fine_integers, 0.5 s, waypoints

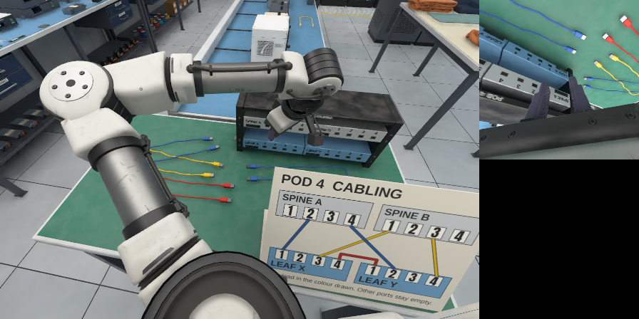R 637 -187 209, 38 8 -92, -45 89 -10, 32. Base. Head -10 50. Camera 246 -14 590, 63 -11 -77, -18 -98 0
63703,-18729,20903,-6579,26609,-141,3175,0,0,0,-1771,8722

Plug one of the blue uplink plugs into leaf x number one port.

68318,-14520,5530,-14001,23701,3009,3175,-3,27,1,-1775,8721
